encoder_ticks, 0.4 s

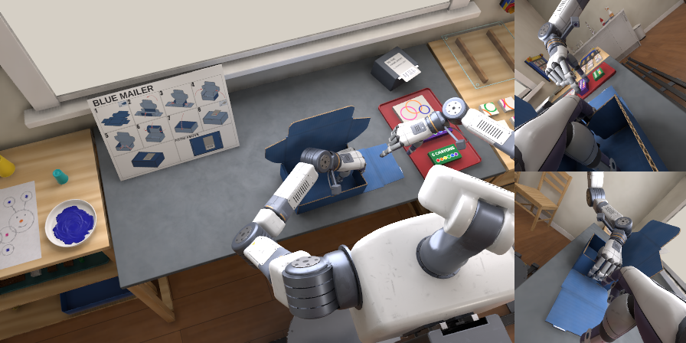R joints 43 56 -61 84 120 -63 -87, 488 -236 83, 0 26 -97, -1 97 26, 62, tips 15 -6 124, 15 98 125, 6 44 75, -10 40 66, -21 39 60. L joints 33 14 -57 82 71 -50 -48, 472 -98 29, 2 -26 -97, -8 96 -26, 53, tips 15 13 123, 21 -55 126, 4 -55 125, -12 -55 122, -31 -57 112. Torso joints 753. Base. Camera -97 369 1349, 44 -11 -89, -24 -97 0
2533,2683,1358,3001,3419,1333,1060,62,15,-6,124,15,98,125,6,44,75,-10,40,66,-21,39,60,2426,2211,1403,2984,2851,1474,1506,53,15,13,123,21,-55,126,4,-55,125,-12,-55,122,-31,-57,112,753,0,0,2048

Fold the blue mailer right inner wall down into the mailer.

2522,2596,1354,2839,3403,1268,937,31,16,16,107,16,79,109,6,43,75,-10,40,66,-21,39,60,2416,2212,1409,2972,2873,1485,1474,50,14,10,124,21,-55,126,4,-55,125,-12,-55,122,-28,-49,111,753,0,0,2048
